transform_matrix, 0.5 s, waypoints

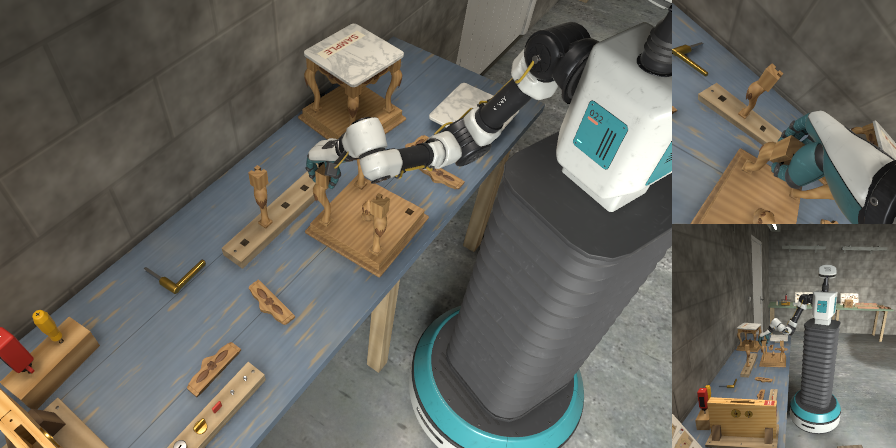R 404 -423 206, -1 -1 -100, 38 -92 1, 26, tips 14 26 124, 21 67 125, 4 68 126, -12 62 122, -28 63 110. Base. Camera 886 412 1268, -32 -52 -79, -85 53 0
matrix: 0.925 0.380 -0.011 0.404 0.380 -0.925 -0.014 -0.423 -0.015 0.009 -1.000 0.206; gripper: 0.026; thumb: 0.014 0.026 0.124; index: 0.021 0.067 0.125; middle: 0.004 0.068 0.126; ring: -0.012 0.062 0.122; little: -0.028 0.063 0.110
base: 0.000 0.000 0.000

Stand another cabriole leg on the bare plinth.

matrix: 0.925 0.381 -0.008 0.404 0.381 -0.925 -0.011 -0.423 -0.011 0.007 -1.000 0.206; gripper: 0.049; thumb: 0.015 0.011 0.124; index: 0.021 0.082 0.126; middle: 0.004 0.081 0.126; ring: -0.012 0.075 0.122; little: -0.028 0.081 0.110
base: 0.001 0.000 0.000
